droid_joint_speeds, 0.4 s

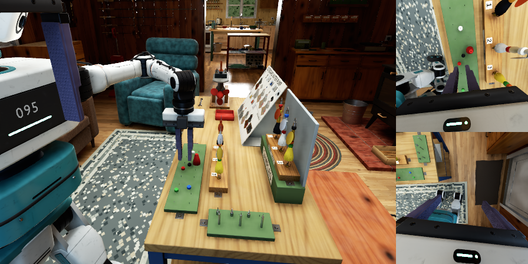R joints 154 32 -115 91 142 -104 53, 359 -169 1199, 0 0 -100, 0 -100 0, 128. L joints 91 80 -91 125 91 -90 146, 352 345 873, 0 0 -100, 98 19 0, 22. Torso joints 303. Base. Camera 606 -350 1318, -26 86 -43, 96 29 0

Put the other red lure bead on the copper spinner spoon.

[0.00, 0.00, 0.00, 0.00, 0.00, 0.00, 0.00, 0.00, -0.04, 0.09, -0.02, 0.06, -0.04, 0.05, -0.02, 0.83, 0.000, 0.000, 0.000, 0.000]
